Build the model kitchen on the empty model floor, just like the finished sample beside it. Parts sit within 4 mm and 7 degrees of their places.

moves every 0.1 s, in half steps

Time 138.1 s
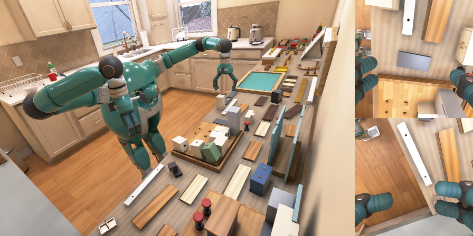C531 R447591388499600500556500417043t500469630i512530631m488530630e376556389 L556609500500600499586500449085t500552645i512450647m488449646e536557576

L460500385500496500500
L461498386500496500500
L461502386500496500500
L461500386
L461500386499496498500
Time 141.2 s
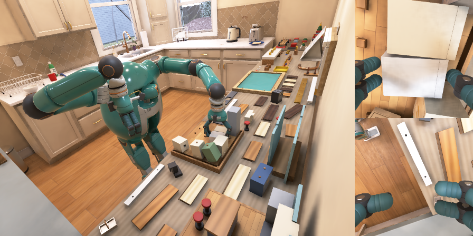C531 R447591388499600500556500417043t500469630i512530631m488530630e376556389 L533642436499600500589501455077t500547645i512453647m488454646e519576509

Li500505500
Lt500495500i500505500m500505500
Lt500495500i500499500m500505500
Lt500500501i500501500m500501500
Lt500492499i500507499m500507499
Lt500483497i500515498m500513498
Lt500475495i500520497m500519497
hold
Li500520497m500519497
Lt500478496i500518498m500518498
Lt500479496m500517498
Lt500481497i500516498m500516498
L497494499
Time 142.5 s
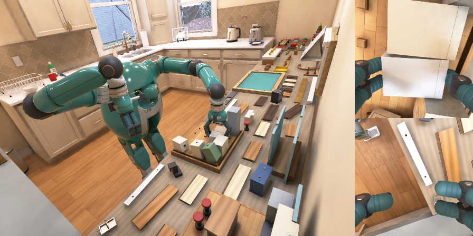C531 R447591388499600500556500417043t500469630i512530631m488530630e376556389 L533642436499600500589501455064t500541645i512460646m488460646e519576509

L496490501
L489484505
L481482511
L468482517
L455486519501502502500
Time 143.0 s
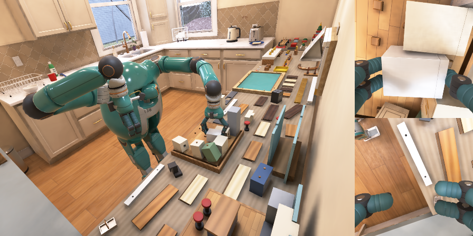C531 R447591388499600500556500417043t500469630i512530631m488530630e376556389 L528638438500600500589500455064t500541645i512460646m488460646e522573513

L447490512501508502500
L445496501498516501500
L449502496498516501500
L459506497498514501500
L473512497498510501500
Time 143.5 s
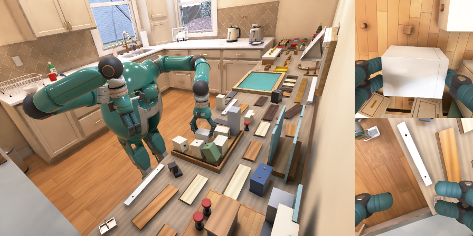C531 R447591388499600500556500417043t500469630i512530631m488530630e376556389 L515637439499600499583500445064t500541645i512460646m488460646e523571514

L484518499
L493516500500502500500
hold
hold
hold
L503500501
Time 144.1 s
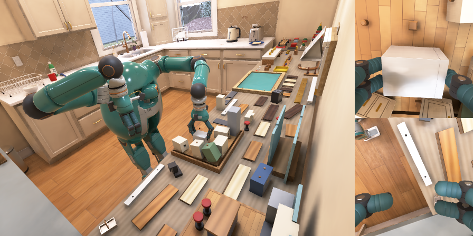C531 R447591388499600500556500417043t500469630i512530631m488530630e376556389 L513640439499600499582500443064t500541645i512460646m488460646e523573514

L503504501
L503508501
L503508501
L503508501
L503508501
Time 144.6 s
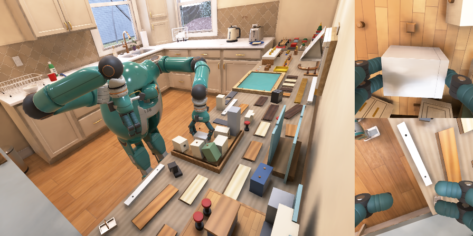C531 R447591388499600500556500417043t500469630i512530631m488530630e376556389 L513642439499600499582500443064t500541645i512460646m488460646e523574514

L500500500
hold
L500500500
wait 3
Lt500483497i500515498m500514498
Lt500492499i500507499m500507499
Lt500501500i500500501m500499500
Lt500501500i500498500m500498500
